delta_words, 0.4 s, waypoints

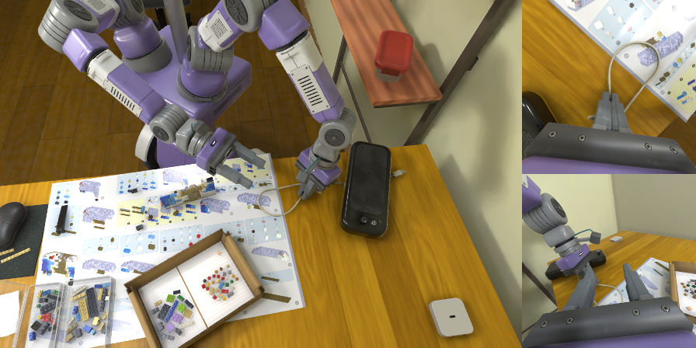R -12 643 394, 86 20 -46, -47 0 -88, 50. L 121 759 407, -20 96 -17, -64 0 77, 4. Camera 782, 1 85 52, 100 -1 0

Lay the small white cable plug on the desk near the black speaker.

L right 0 open 38
